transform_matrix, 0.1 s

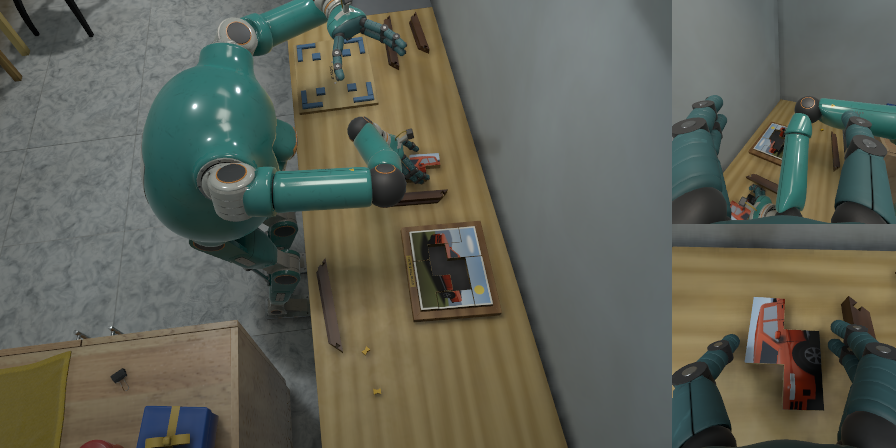R 532 -4 34, 71 -6 -70, 0 -100 8, 101, tips 0 -60 146, 12 59 147, -12 59 147. L 389 -26 471, 34 -93 -15, -94 -34 -6, 126, tips 0 75 145, 12 -74 147, -12 -74 147. Base. Camera 283 -833 1228, -1 48 -87, 99 -10 -7
right matrix: 0.706 -0.001 0.708 0.532 0.059 -0.996 -0.060 -0.004 0.706 0.084 -0.704 0.034; gripper: 0.101; thumb: 0.000 -0.060 0.146; index: 0.012 0.059 0.147; middle: -0.012 0.059 0.147
left matrix: -0.003 -0.939 0.343 0.389 -0.157 -0.338 -0.928 -0.026 0.988 -0.057 -0.146 0.471; gripper: 0.126; thumb: 0.000 0.075 0.145; index: 0.012 -0.074 0.147; middle: -0.012 -0.074 0.147
base: 0.000 0.000 0.000

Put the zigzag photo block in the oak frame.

right matrix: 0.706 0.000 0.708 0.532 0.059 -0.996 -0.059 -0.004 0.706 0.084 -0.703 0.026; gripper: 0.091; thumb: 0.000 -0.054 0.146; index: 0.012 0.055 0.147; middle: -0.012 0.055 0.147
left matrix: -0.006 -0.940 0.341 0.389 -0.157 -0.336 -0.929 -0.026 0.988 -0.059 -0.145 0.471
